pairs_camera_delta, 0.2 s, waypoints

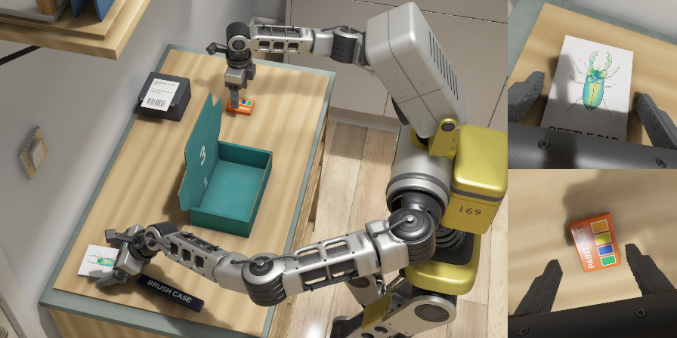R -41 -213 1957, 0 63 77, 28 -74 61, 72. L -347 224 1657, -69 36 64, 17 -77 62, 105. Base. Camera 1452, 0 -63 -78

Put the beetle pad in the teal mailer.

L: position x=+0 y=+0 z=+0 grip=-4 | base forward=+0 left=+0 turn_left=+0.0
